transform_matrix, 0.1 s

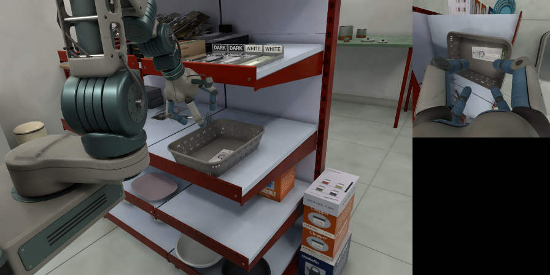R 470 -123 215, 49 -6 -87, -53 77 -35, 74, tips 0 -47 158, 47 0 158, 0 47 158, -47 0 158. Camera -245 -553 511, 79 45 -41, 46 -88 -8
matrix: -0.692 -0.531 0.489 0.470 -0.634 0.771 -0.061 -0.123 -0.344 -0.353 -0.870 0.215; gripper: 0.074; thumb: 0.000 -0.047 0.158; index: 0.047 0.000 0.158; middle: 0.000 0.047 0.158; ring: -0.047 0.000 0.158

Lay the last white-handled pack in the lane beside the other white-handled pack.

matrix: -0.691 -0.531 0.490 0.493 -0.635 0.770 -0.060 -0.125 -0.345 -0.353 -0.870 0.169; gripper: 0.075
